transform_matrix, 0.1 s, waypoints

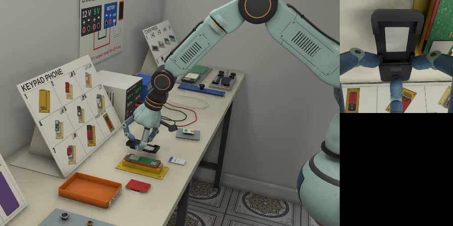R 590 137 49, 29 6 -95, 35 92 16, 39, tips 0 -33 134, 26 17 133, -17 9 128. Base. Camera 17 1185 654, 37 -85 -38, -90 -44 9
matrix: -0.891 0.347 0.292 0.590 0.379 0.923 0.060 0.137 -0.248 0.164 -0.955 0.049; gripper: 0.039; thumb: 0.000 -0.033 0.134; index: 0.026 0.017 0.133; middle: -0.017 0.009 0.128
base: 0.000 0.000 0.000

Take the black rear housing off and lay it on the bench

matrix: -0.897 0.351 0.267 0.607 0.374 0.927 0.036 0.108 -0.234 0.132 -0.963 0.032; gripper: 0.025; thumb: 0.000 -0.025 0.131; index: 0.020 0.005 0.128
